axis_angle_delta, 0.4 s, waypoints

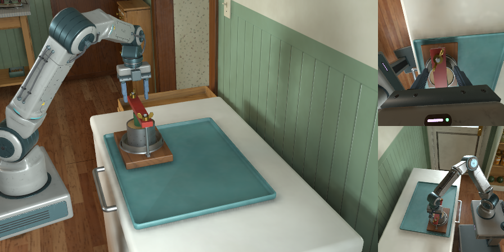R 498 121 189, 0 0 -100, 98 -17 0, 64. Camera -44 -1282 826, 42 79 -45, 88 -48 -2

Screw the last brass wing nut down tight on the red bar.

position: 0.3 3.4 0.0; rotation: -0.12 0.42 0.90 0.8
